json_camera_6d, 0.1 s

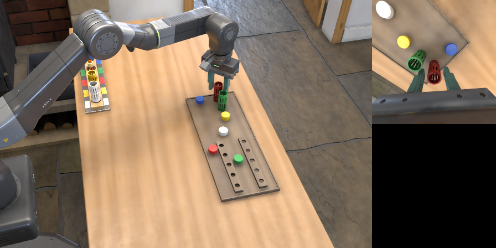R 105 -116 1503, 0 71 71, -86 -36 35, 41. Base. Camera 1040, 0 -71 -71
{"arm": {"position": [0.105, -0.116, 1.503], "rotation": [-0.502, 0.610, -0.613, -0.865, -0.357, 0.353], "gripper": 0.041}, "base": [0.000, 0.000, 0.000]}

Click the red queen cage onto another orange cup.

{"arm": {"position": [0.105, -0.116, 1.502], "rotation": [-0.502, 0.611, -0.612, -0.865, -0.357, 0.353], "gripper": 0.001}, "base": [0.000, 0.000, 0.000]}
